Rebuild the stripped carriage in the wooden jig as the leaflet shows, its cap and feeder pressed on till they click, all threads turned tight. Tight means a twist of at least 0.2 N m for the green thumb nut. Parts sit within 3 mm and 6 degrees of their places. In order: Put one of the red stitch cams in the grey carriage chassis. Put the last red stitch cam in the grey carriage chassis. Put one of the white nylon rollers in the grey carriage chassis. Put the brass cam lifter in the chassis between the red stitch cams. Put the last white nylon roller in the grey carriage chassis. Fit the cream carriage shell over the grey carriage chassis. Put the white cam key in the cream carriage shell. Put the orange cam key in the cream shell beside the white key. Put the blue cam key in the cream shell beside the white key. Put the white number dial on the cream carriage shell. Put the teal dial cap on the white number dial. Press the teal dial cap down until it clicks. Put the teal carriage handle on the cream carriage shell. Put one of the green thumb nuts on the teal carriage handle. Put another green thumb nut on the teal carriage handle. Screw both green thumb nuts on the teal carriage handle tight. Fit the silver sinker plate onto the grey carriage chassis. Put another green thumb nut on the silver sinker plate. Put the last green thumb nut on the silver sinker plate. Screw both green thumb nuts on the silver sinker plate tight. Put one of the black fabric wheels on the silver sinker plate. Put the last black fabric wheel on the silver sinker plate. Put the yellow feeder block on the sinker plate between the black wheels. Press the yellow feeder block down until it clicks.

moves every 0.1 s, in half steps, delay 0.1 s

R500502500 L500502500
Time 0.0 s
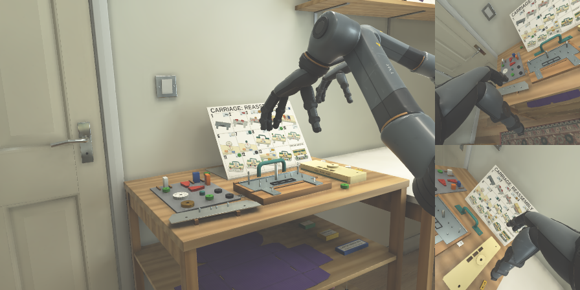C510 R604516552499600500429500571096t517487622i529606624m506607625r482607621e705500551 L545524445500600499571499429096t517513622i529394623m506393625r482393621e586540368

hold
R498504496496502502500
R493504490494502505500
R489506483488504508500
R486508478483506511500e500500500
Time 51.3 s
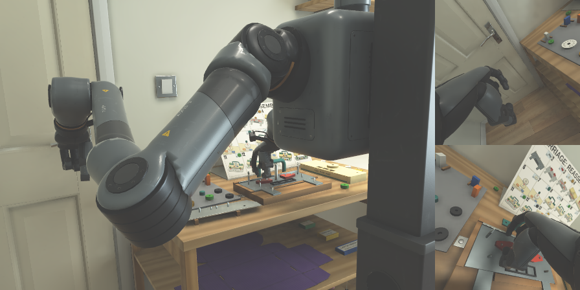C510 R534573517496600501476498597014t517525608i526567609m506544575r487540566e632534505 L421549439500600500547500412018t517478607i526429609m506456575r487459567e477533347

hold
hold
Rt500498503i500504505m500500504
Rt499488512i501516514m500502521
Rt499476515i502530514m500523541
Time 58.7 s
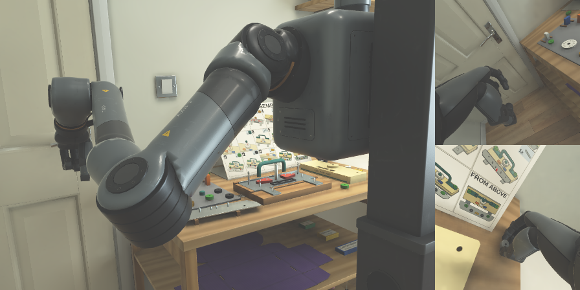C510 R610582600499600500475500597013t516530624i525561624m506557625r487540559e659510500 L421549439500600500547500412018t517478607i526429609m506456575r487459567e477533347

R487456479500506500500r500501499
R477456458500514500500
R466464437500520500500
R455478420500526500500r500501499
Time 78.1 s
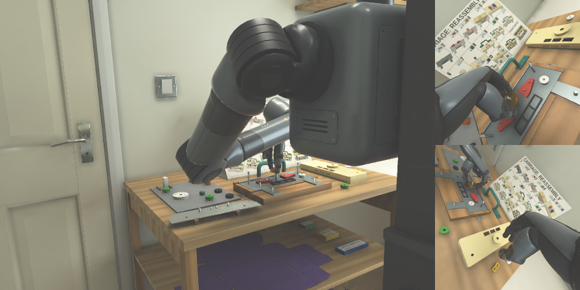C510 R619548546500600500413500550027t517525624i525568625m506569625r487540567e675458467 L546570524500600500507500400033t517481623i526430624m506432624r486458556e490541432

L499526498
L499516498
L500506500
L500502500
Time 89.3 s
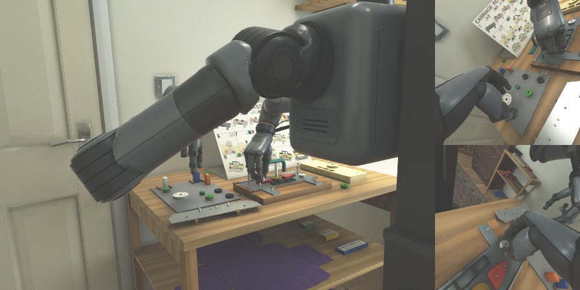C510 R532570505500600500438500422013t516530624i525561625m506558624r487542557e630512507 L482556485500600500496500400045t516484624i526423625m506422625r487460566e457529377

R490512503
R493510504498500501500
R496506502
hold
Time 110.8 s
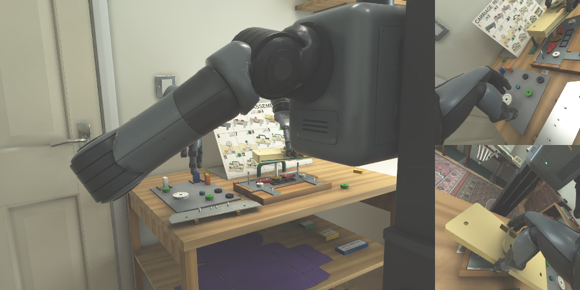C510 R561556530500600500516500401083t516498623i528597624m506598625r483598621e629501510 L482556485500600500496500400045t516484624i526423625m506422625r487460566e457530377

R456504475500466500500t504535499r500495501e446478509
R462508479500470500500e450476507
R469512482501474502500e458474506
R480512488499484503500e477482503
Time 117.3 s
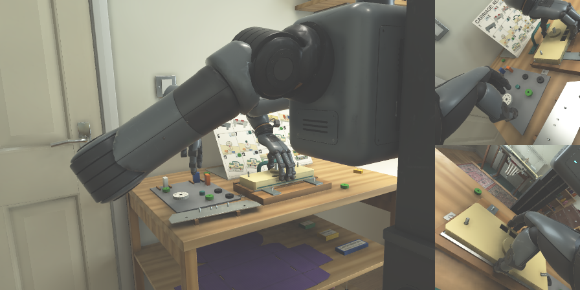C510 R549574523499600500548500412084t517497623i528598624m506598624r483598621e612502512 L482556485500600500496500400045t516484624i526423625m506422625r487460566e457530377

Rt500499500i500501500m500502500r500502500
Rt500499500i500502500m500502500r500502500
R500504500t500496500i500502501m500505500r500505500
Rt500496500i500500501m500503500r500503500
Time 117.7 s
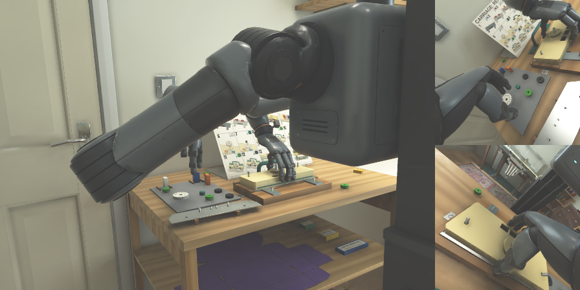C510 R549574523499600500548500412089t516495623i528600624m506600624r483600621e612503512 L482556485500600500496500400045t516484624i526423625m506422625r487460566e457530377

Ri500501500m500501500
hold
hold
hold
Li500498500m500501500
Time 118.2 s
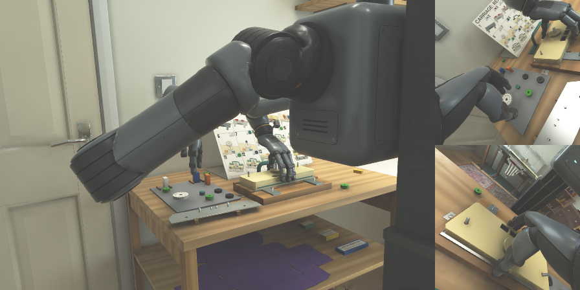C510 R549574523500600500548500412096t516491623i529603624m506603624r482603621e612503512 L482556485500600500496500400045t516484624i526423625m506422625r487460566e457530377

Lt500506501i501492502m500510495
Lt500517501i501483502m500525480
Lt500522499i502477499m500530461
Lt501521497i502483497m500519463
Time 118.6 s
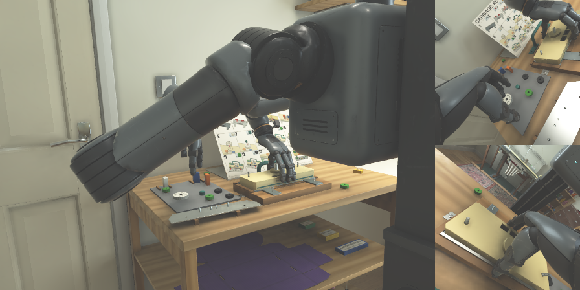C510 R549574523499600500548500412096t516491623i529603624m506603624r482603621e612503512 L482556485500600500496500400051t516492625i527413627m506436617r487460566e457530377

Li501490497m500508477
Lm500501489
Lm500501494
hold
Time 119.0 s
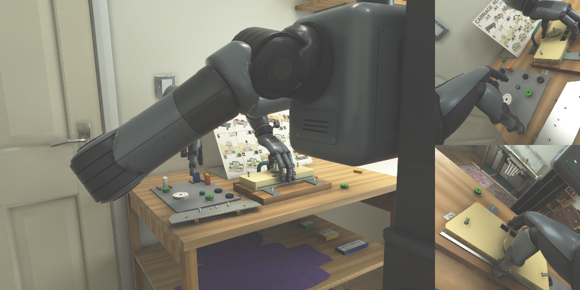C510 R549574523499600500548500412096t516491623i529603624m506603624r482603621e612503512 L482556485500600500496500400070t517512622i529395623m506456578r487460566e457530377

hold
Lm500500499
hold
R503490501500502500500 L491506513500496500500t500488502i499511502
R506466504500506500500 L475512535500486500500t499482502i498517502
R513460509500516500500 L458518559500476500500t500484501i499515501
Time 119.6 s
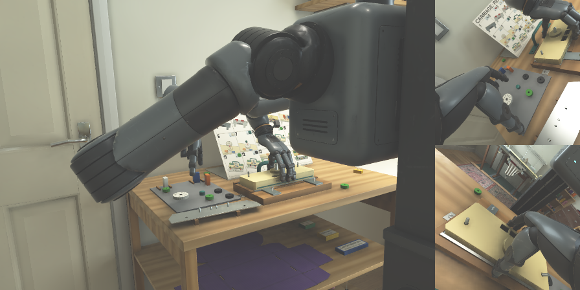C510 R550574523500600500547500412096t516491623i529603624m506603625r482603621e612502512 L481556486500600500497500400067t517510622i529397624m506456575r487460566e457530378

R525476514500528500500 L447524576500468500500t500488500i499511500
R531492518498536501500 L442526585500464500500t500488500i499511500
R532496519498538501500 L440526589501464502500i499511500
R533496517499538498500 L439524587501464502500i499511500
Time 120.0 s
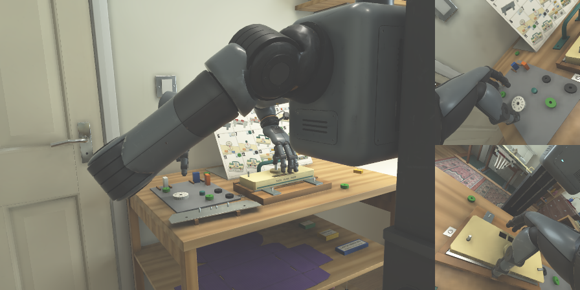C510 R553567525499600500534500406096t516491623i529603624m506603625r482603621e620499512 L472560499501600499515499401041t517492624i527414625m506456575r487460566e459533391

R533496517500538500500e543484496 L439524587501462502500i500505500
R533496517500536500500e548478493 L441524582502464504500i500503500
R533496517500536500500 L446522575502468504500t500498500
R533496517500538500500 L457522560503474501500t500496500
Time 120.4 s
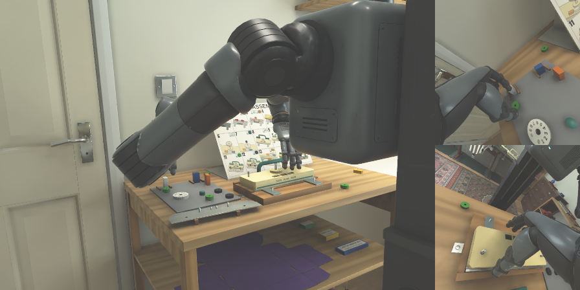C510 R561566529499600500502500400096t516491623i529603624m506603625r482603621e630497511 L457566520501600499545499410027t517485624i526426625m506456575r487460566e464534410

R531494518500538500500 L472520541504482503500t500498500i500503500
R532496515500536500500 L486518521502490504500t500495499i499506499m500500498r500500499
R532494515500536500500 L492510506t500498500i500500499m500501500r500500501
R533496517500538500500 Li500498500m500500501r500500501
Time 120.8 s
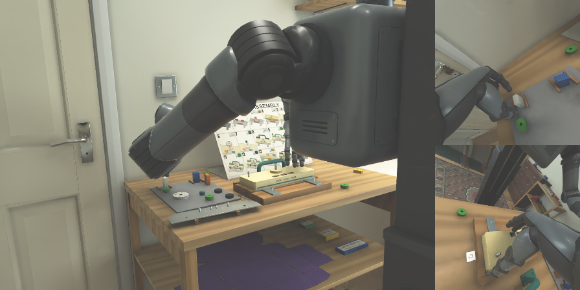C510 R568565533500600500474500403096t516491623i529603624m506603625r482603621e640495508 L450570529500600499557499418022t517481624i526429625m506456574r487460566e468533420

R533496517500538500500 L500502500m500500501
R533496517500536500500
R533494517500536500500
R533496517500538500500e537474481
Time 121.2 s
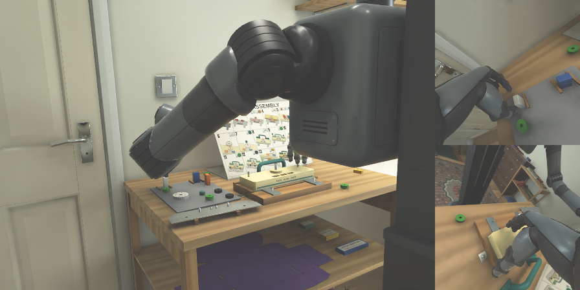C510 R575563536500600500448500414096t516491623i529603624m506603625r482603621e649492504 L450570530500600500557500418022t517480624i526427625m506456575r487460567e468533420

R533496517500538500500
R533496517500536500500
R533496517500536500500
R531496518501536502500
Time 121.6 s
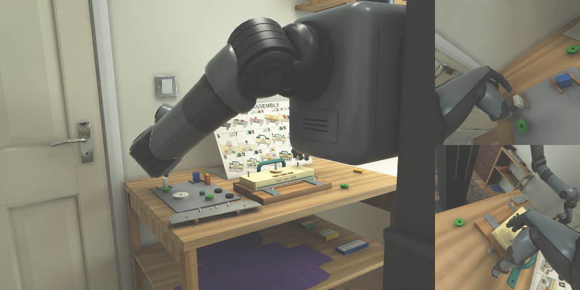C510 R582562540500600500426500432096t516491623i529603624m506603625r482603621e656488500 L450570530500600500557500418022t517480624i526427625m506456575r487460567e468532420

R532496515501538502500
R533494517500538500500
R532496515500536500500
R532496515500536500500
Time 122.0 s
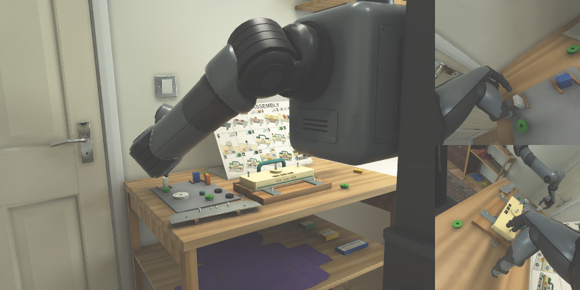C510 R589561543500600500412500453096t516491623i529603624m506603625r482603621e663484494 L450570530500600500557500418022t517480624i526427625m506456575r487460567e468532420

R533496517500536500500
R533496517500538500500
R532496515500538500500
R532496515500536500500
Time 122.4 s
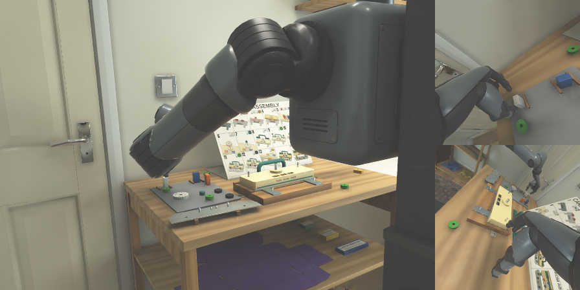C510 R597559547500600500402500483096t516491623i529603624m506603625r482603621e668480489 L450570530500600500557500418022t517480624i526427625m506456575r487460567e468532420

R533496517500536500500
R533496517500538500500
R533496517500538500500
R532496515500536500500
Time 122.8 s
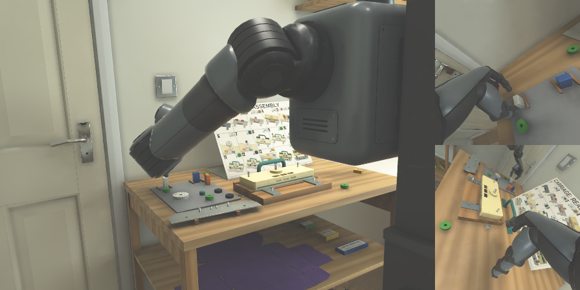C510 R604558551500600500401500511096t516491623i529603624m506603625r482603621e672475483 L450570530500600500557500418022t517480624i526427625m506456575r487460567e468532420

R532496515502536499500
R532496515502536499500
R532496515500538500500
R524496512500528500500
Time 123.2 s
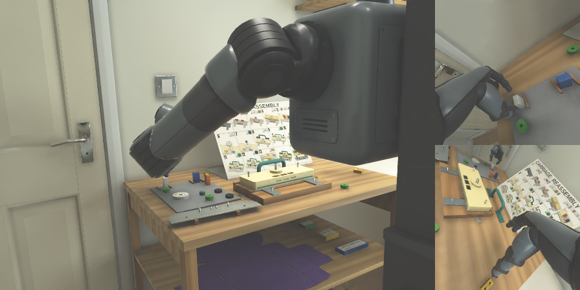C510 R611557555500600500407500538096t516491623i529603624m506603625r482603621e674471478 L450570530500600500557500418022t517480624i526427625m506456575r487460567e468532420

R512500505500514500500
hold
hold
hold
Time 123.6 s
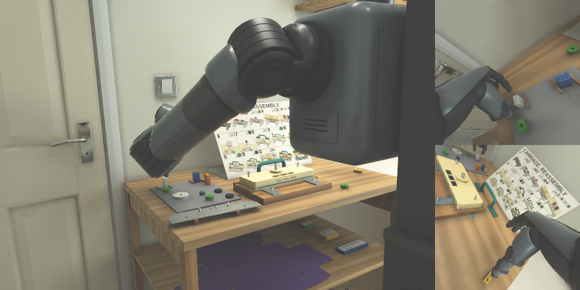C510 R614556556500600500414500550096t516491623i529603624m506603625r482603621e675470476 L450570530500600500557500418022t517480624i526427625m506456575r487460567e468532420

L500514500499500498500
L503526501
L503530501
L501524502
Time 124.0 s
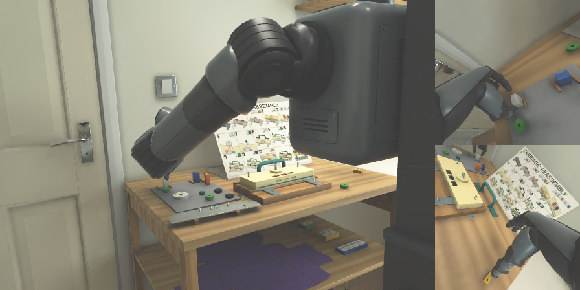C510 R614556556500600500413500550096t516491623i529603624m506603625r482603621e675470476 L450574530500600499557499418022t517480624i526427625m506456575r487460567e469533420

L500514500
hold
hold
hold
L500502500t500494500i500505500
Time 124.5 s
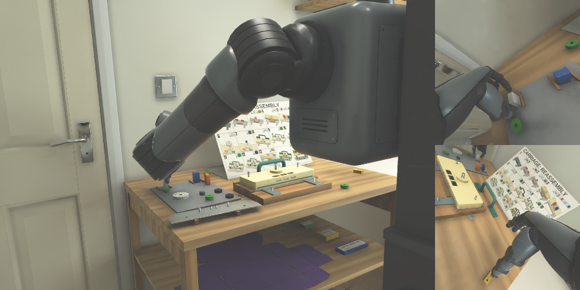C510 R614556556500600500413500550096t516491623i529603624m506603625r482603621e675470476 L450576530500600499557499418022t517480624i526427625m506456575r487460567e470534420

hold
Lt500494500i500505500
Lt500495500i500505500
Lt500496500i500505500
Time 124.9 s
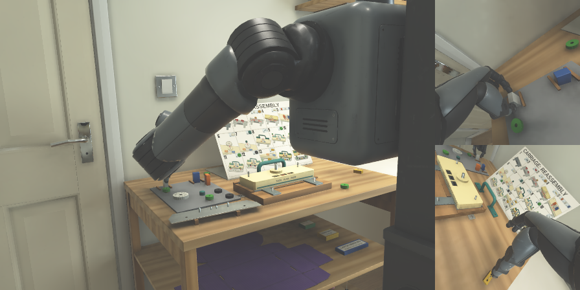C510 R614556556500600500413500550096t516491623i529603624m506603625r482603621e675470476 L450576530500600499557499418013t517474624i525433625m506456575r487460567e470534420

Lt500496500i500506500
Lt500496499i500504499
Lt501489497i499511496m500500498r500500498
Lt502481494i499518493m500500497r500500497
